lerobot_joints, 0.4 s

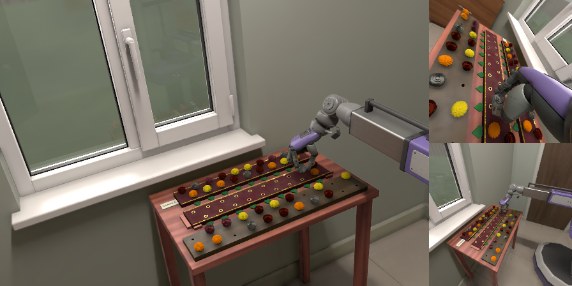R joints -15 94 175 32 -75 -62, 697 284 73, 0 0 -100, 28 96 0, 21, tips 15 27 121, 24 63 123, 6 64 123, -8 28 67, -16 30 58. Torso joints 468. Camera -427 711 804, 88 -11 -46, -19 -97 -12
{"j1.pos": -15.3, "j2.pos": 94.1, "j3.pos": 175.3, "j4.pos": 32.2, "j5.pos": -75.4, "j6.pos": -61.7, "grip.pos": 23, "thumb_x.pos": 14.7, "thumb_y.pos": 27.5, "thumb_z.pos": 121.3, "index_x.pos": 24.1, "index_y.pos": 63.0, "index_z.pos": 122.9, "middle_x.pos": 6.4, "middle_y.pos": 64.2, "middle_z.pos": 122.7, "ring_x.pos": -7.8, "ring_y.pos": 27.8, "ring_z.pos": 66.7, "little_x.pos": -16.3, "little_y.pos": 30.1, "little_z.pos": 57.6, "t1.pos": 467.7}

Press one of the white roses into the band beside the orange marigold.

{"j1.pos": -12.7, "j2.pos": 92.8, "j3.pos": 223.1, "j4.pos": 33.0, "j5.pos": -75.5, "j6.pos": -64.8, "grip.pos": 7, "thumb_x.pos": 16.7, "thumb_y.pos": 44.5, "thumb_z.pos": 116.3, "index_x.pos": 22.1, "index_y.pos": 55.0, "index_z.pos": 120.9, "middle_x.pos": 5.5, "middle_y.pos": 56.3, "middle_z.pos": 119.8, "ring_x.pos": -7.8, "ring_y.pos": 29.0, "ring_z.pos": 63.0, "little_x.pos": -16.0, "little_y.pos": 31.2, "little_z.pos": 57.5, "t1.pos": 467.6}
